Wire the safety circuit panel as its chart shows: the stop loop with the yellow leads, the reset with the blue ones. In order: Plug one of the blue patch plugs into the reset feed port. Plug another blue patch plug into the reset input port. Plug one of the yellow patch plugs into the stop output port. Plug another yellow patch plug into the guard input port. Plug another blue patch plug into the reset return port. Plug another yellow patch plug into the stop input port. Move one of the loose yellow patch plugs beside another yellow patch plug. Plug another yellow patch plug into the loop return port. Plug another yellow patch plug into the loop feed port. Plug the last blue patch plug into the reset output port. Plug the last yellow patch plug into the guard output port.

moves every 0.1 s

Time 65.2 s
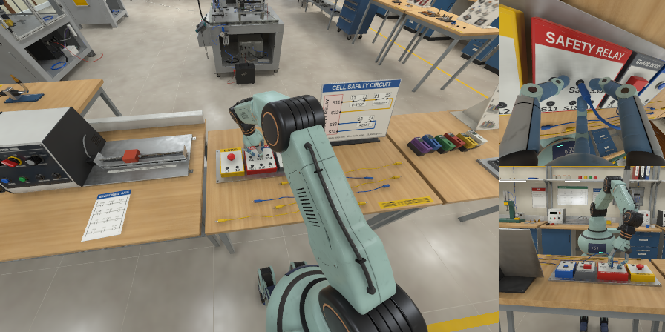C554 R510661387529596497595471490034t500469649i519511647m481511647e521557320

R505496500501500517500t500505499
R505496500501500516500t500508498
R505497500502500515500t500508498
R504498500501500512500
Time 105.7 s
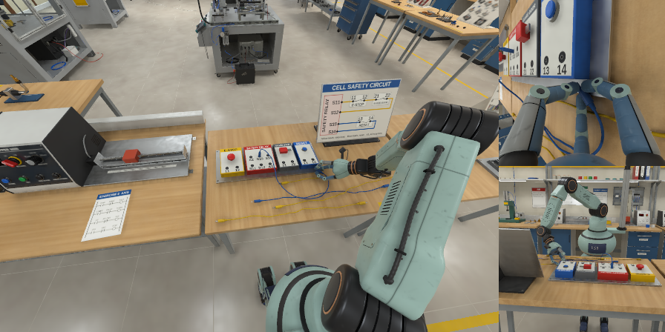C554 R585673370436567538557574466010t500487643i512501643m488506644e595557313

R499488500
R499486500t500501500i494501498m507496497
R500487500t500499501i495501498m505497498
R500487500
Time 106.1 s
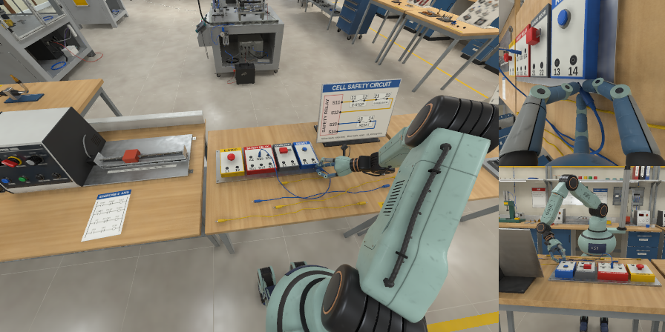C554 R585668370436567538557574466011t500487644i513502644m488506645e594553311

R500487500m506498497
R500492500
hold
Ri495502499m505498498
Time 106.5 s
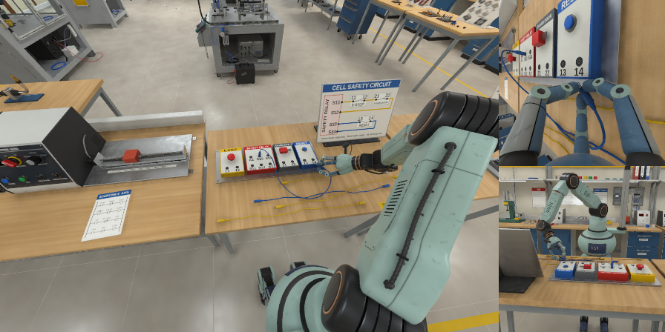C554 R585665370436567538557574466011t500487644i513502644m488507644e593550310

hold
R500502500
R500508500t500499500i497503499m503499498
R500515500t500498501i498503500m502499499
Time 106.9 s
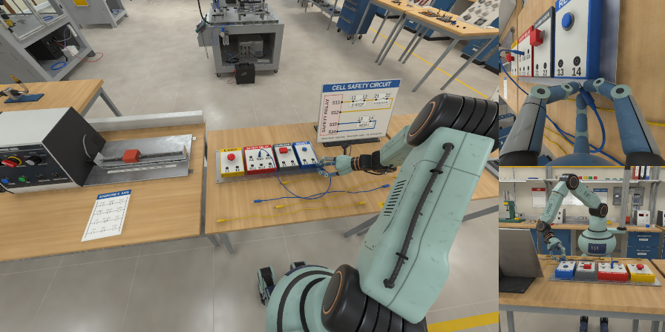C554 R585667370436567538557574466012t500487644i513504644m487507645e593551311

R500517500
R500514500t500497501i499503500m501500500
R500508500t500500499i496500499m504499499
Rt500501499i496499498m504498498
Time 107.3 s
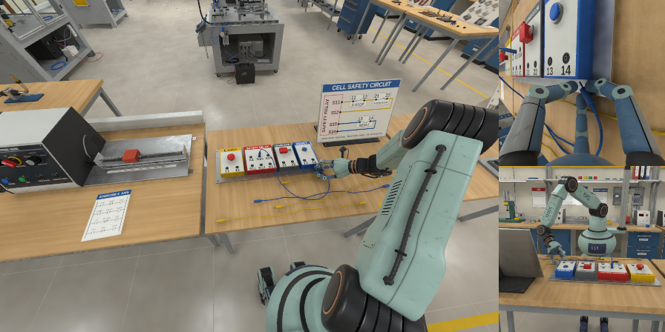C554 R584672370436567538557574466014t500485644i514506645m487507645e594556312

R500499500t500499500i498500499m502500499
R500497500t500494502i504504501m496503501
R500496500t500491503i507506502m492505502
R502494500t500490502i509507502m490506502
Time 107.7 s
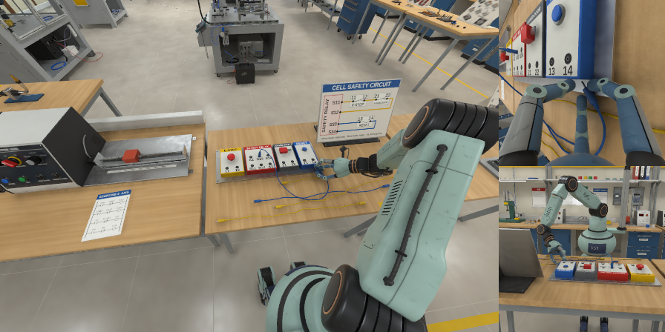C554 R585671370436567538557574466025t500478646i518510646m482510646e594555312

R508490499t500489501i510507501m489507501
R514487499t500493500i506504500m494504500
R516487499t500489500i509505500m492505500
R513489498t500493500
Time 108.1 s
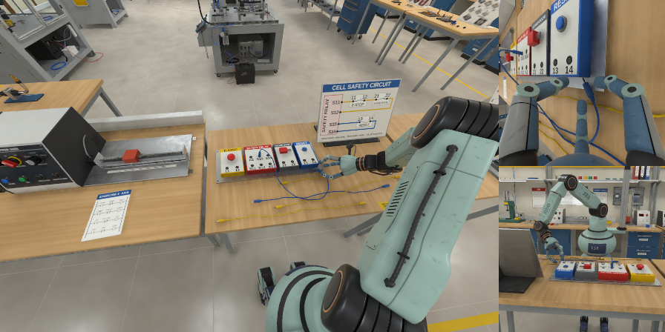C554 R590666370436567538557574466048t500467647i527516646m473516647e596553310

R507494499m495503500
R502498500t500499500
hold
hold
R499500500500501499500t500508500i494496500m506496500
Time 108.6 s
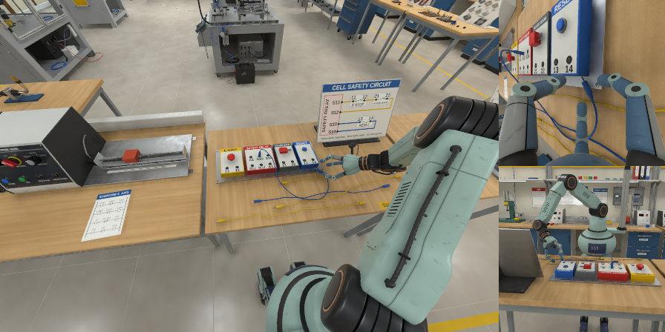C554 R591665369436567538557574466055t500464647i531518647m469518647e596552309

R498502499500505499500t500512500i490494500m511494500
R497503498500509500500t500513500i489494500
R496504497500511500500t500503499i497498499m503498499
R496505497500511500500t500506498i492496497m508496497
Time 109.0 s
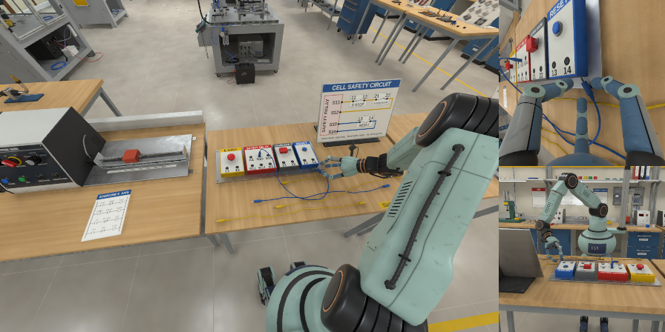C554 R590666369441567545553574459032t500477647i521512647m479512647e595550308

R495504497500511500500t500502499i497499499m503498499
R496504497500512500500t500507499i493496498m507496498
R497504498500512500500t500508497i490494496m509494496
R497505499500510500500t500499500i500500501m500500501
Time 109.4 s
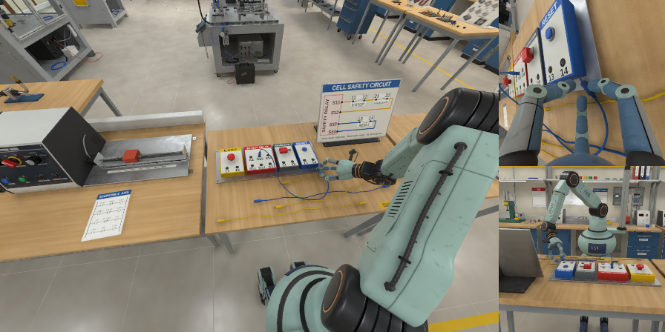C554 R589668368450567555545574451018t500483645i515509644m485508644e593547308

R497505499500506500500t500496502i504502503m496502503
R498505499
R498506500
R498506500
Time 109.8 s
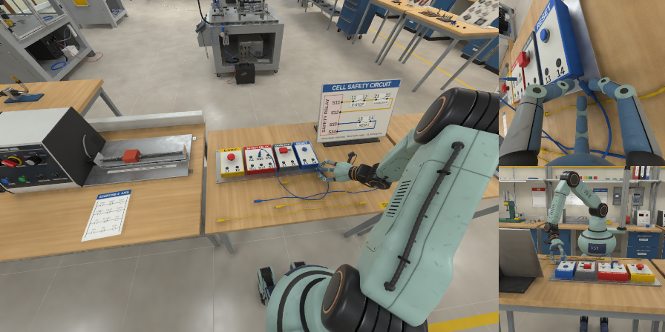C554 R588670368453567557543574448026t500479647i518510647m482510647e592548308

R498505500
R498505500
R498506500
R500499500
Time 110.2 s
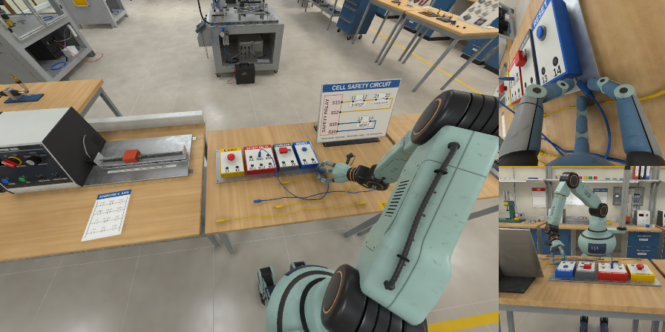C554 R587672368453567557543574448025t500479647i517507646m482510647e593549310

Ri502504501
Ri501504501
Ri501501500
hold
Ri501501500
R500501500t500502499i499500499m502499499
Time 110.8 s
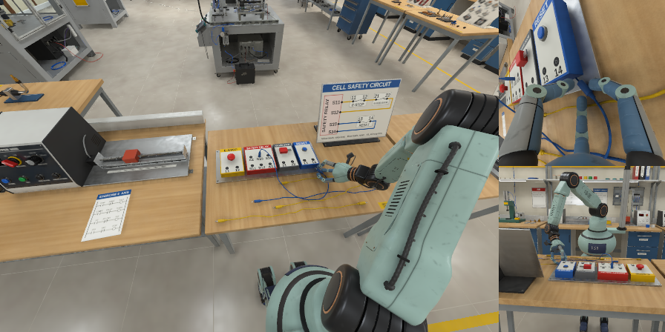C554 R588671368453567557543574448026t500479647i518510646m482510647e593549309

R500503500t500501500i499500501m501500500
R500505500t500502500i499500501
R500506500t500503499i497500499m504497498
R499507501t500507497i493499497m510494496
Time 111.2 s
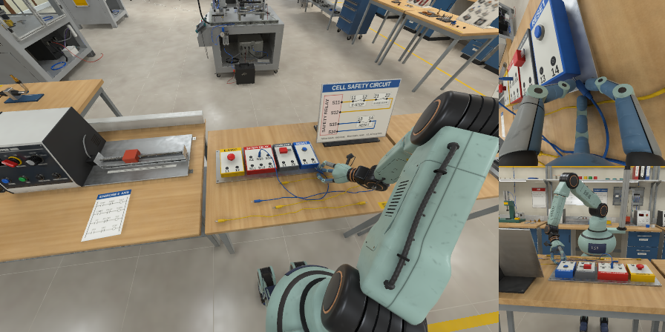C554 R588673368453567558543574448019t500482646i516504644m484509646e593550310

Rt500510496i489498496m513492494
R498504500t500505498i494502499m507496497
Rt500505498i492501498m509496496
Rm509496495
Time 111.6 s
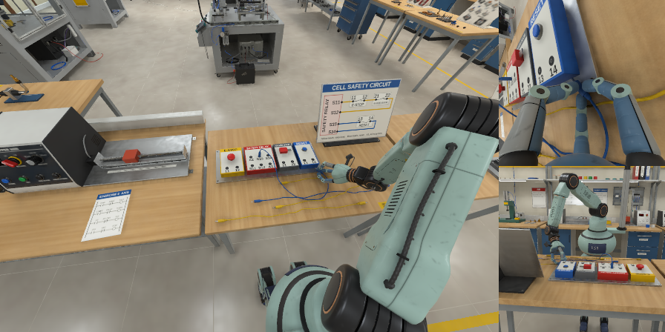C554 R588673368453567558543574448010t500486644i513501643m489506644e593551310

Ri491501497
R499501500
R499495500
R499489500
R500486500
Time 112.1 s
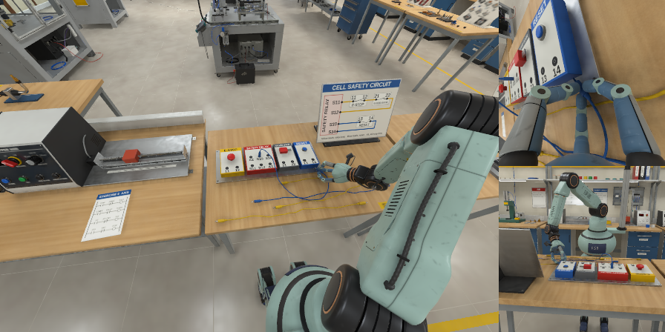C554 R587671368453567557543574448009t500488643i513502643m489506644e592549309

R500487500t500502499
R500487500i491500496m510496495
R500486501
R500492500m510497495
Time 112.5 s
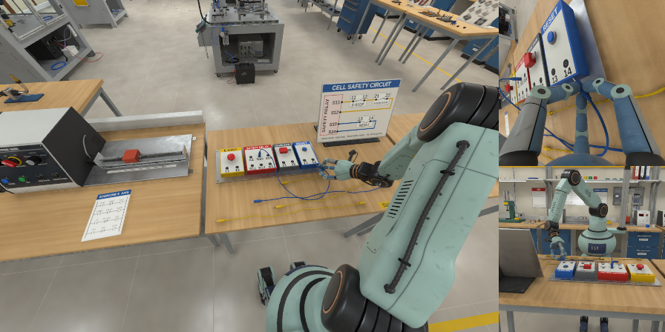C554 R587665368453567557543574448009t500488643i513503643m489506644e591544307

R500497500
hold
Rt500501500
R502500501i490500496
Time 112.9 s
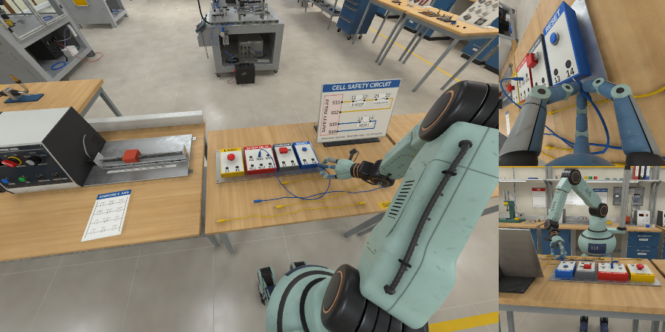C554 R587664368453567557543574448009t500488643i513503643m489506644e590544306

R510500504
R519500508
R525501511
R528501513
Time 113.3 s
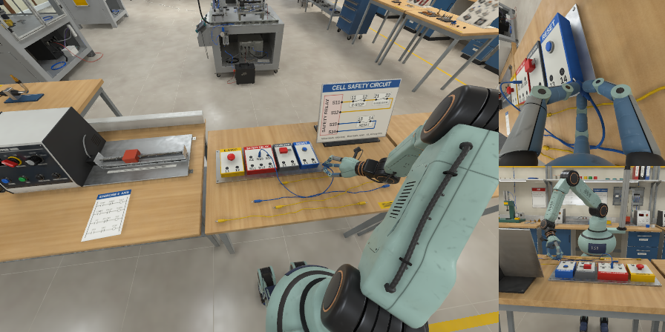C554 R594665371453567557543574448009t500488644i512503643m489506644e594546306

R529501513m511497495
R527503512501500500500
R521510509
R515516507
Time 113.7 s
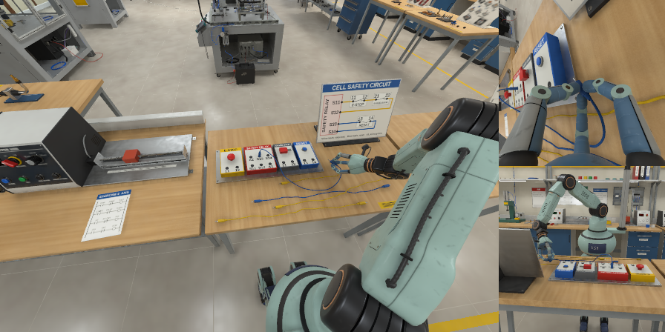C554 R605667376452567557543575449009t500488644i512503643m489507645e600553307

R508517504500500500500m511497494
R503515501t500500499i491501497m509498496
R500509500t500499500i493501497m508499496
Ri495501499m505499498
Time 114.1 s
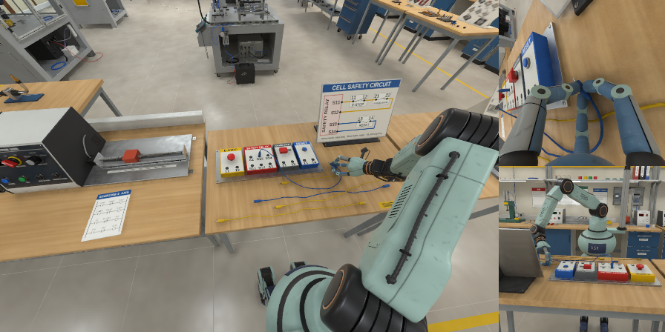C554 R607673377452567557543575449010t500488643i513503643m489507645e602558309

R500498500i498500499m502500499
R500497500t500499500i501501500m499501500
R500496500t500496501i503502500m497502500
R501495500t500499500i501500499m500500499
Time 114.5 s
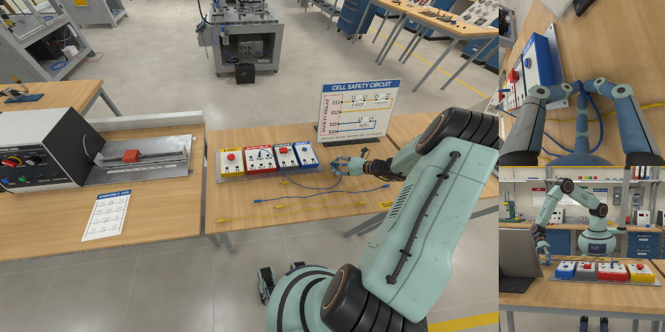C554 R607672377452567557543575449014t500486644i514504643m487508645e602558309

R506491501t500498500i502501500m498501500
R510487503t500492501i507505501m493504501
R510486503t500482502i514511503m484509502
R508489502t500482502i513511503
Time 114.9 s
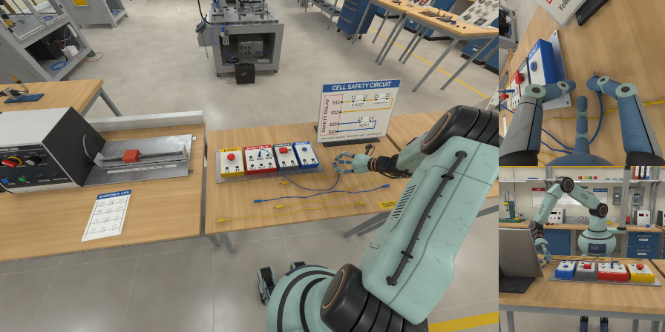C554 R611667378452567557543575449029t500478645i520508644m480512646e602555307

R505494501i510508502m489506501
Ri505505501
Rt500498501
hold
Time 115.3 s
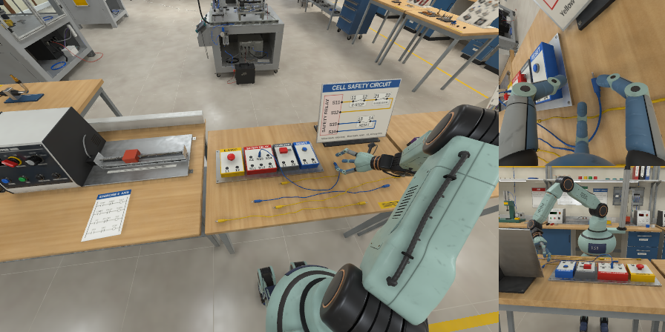C554 R612665378452567557543574449054t500465646i530517646m470518647e602555307

hold
R500499500500504500500
R502497500500507500500
R503494499500510500500
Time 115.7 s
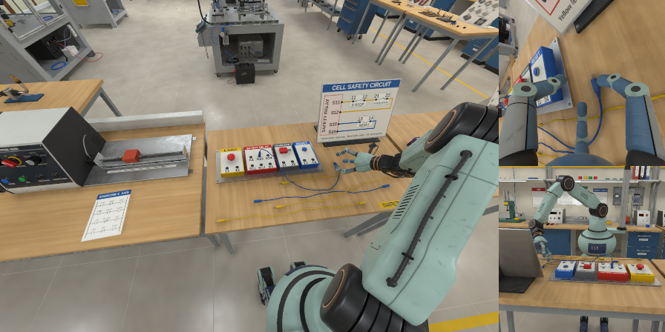C554 R613665378456567560539575446054t500465647i530517646m470518647e602553306

R503494498500513500500
R504495498500516500500
R504497499500517500500
R504501499500517500500
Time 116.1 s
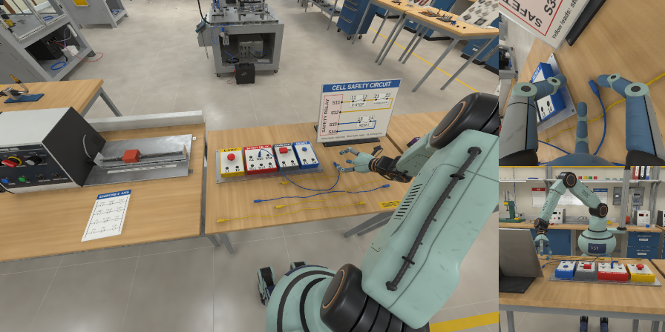C554 R615663378472566569525575438054t500465647i530517646m470518647e598548304

R504504498500517499500
R503505498500515499500
R503505499500512500500
R502505499500509500500
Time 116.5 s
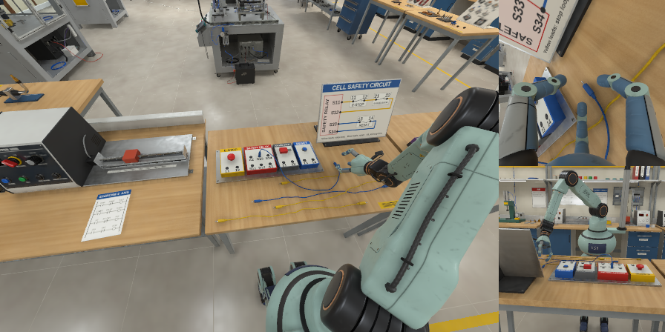C554 R617665377487567573512575434054t500465647i530517646m470518647e595546305

R501504499500506500500
R501501500500503500500
hold
hold
Rt500502500i499500500m501499500
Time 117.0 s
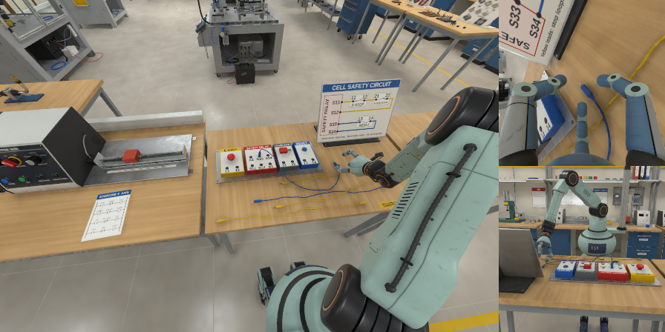C554 R617665377490567574509575434054t500465647i530517646m470518647e595546305

R499501501t500513500i490494500m510494500
R498503501
R497504502t500506500i490494500m510494500
R497504502t500504500i496497500m505497500
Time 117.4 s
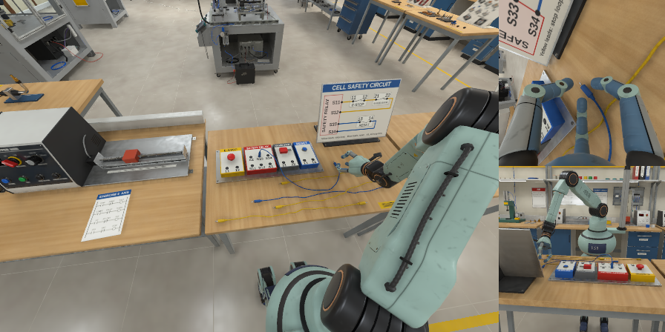C554 R616667378490567574509575434032t500476647i520512647m480512647e595547306

R497504502t500504499i498499499m503498499
R497504501t500509497i494497497m507496497
R497504501t500501500i499500500m501499500
R497504502
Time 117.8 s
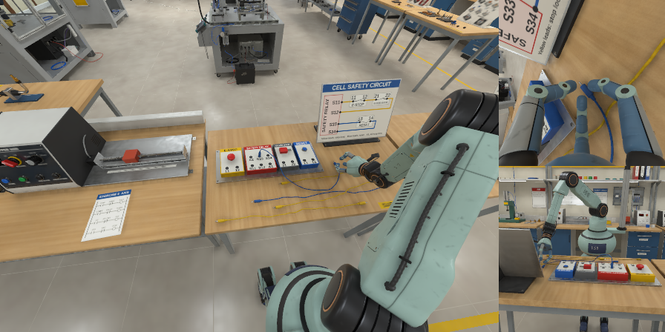C554 R615668379490567574509575434022t500481646i517510645m484510646e594548307

R497505502
R497505501
R498504501
R498504501
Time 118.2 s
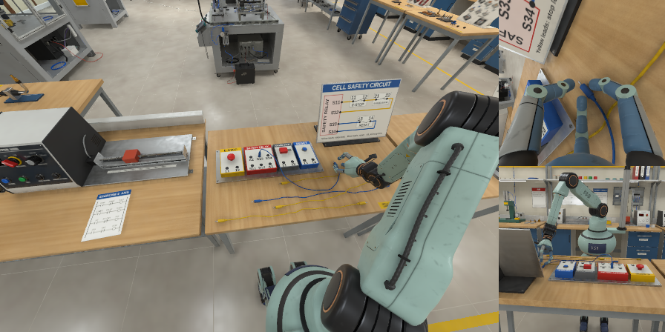C554 R614670379490567574509575434026t500479647i518511646m482510647e594549308

R497504502
R497504502
R497504501
R497504501
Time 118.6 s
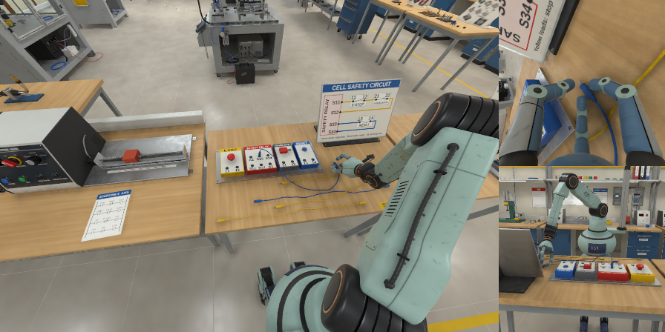C554 R613672380490567574509575434026t500479647i518511646m482510647e594550309

R497504502
R497504502
R497504501
R498504501
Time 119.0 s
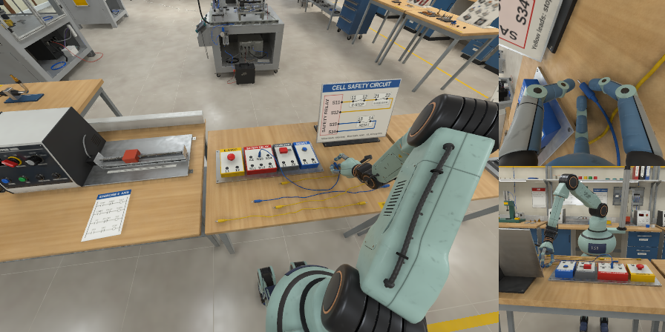C554 R612674380490567574509575434025t500479647i518510646m482509646e594552311

R497505501m499501500
R501500500
Rm498503501
R501499500i500503501m498503501
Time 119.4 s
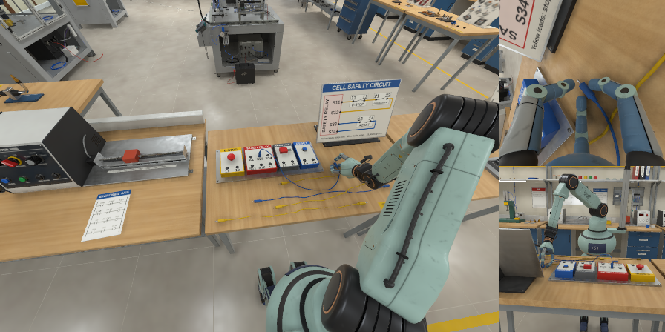C554 R612674380490567574509575434026t500479647i518510646m482510646e594552311

hold
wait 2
R500503500t500501500i499500501m500501501
R500506500t500503500i497499501m503499501
R500508501t500504499i496499499m504499499
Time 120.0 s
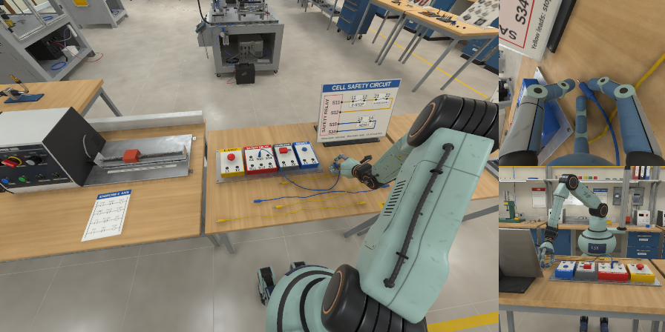C554 R612674380490566574509575434023t500480647i518508647m482508646e594552311

R500508501t500508497i491497496m509497497
R500507501t500511495i487496494m513497494
R500506501t500507497i492499497m508500497
Rt500505498i491499497m509500497
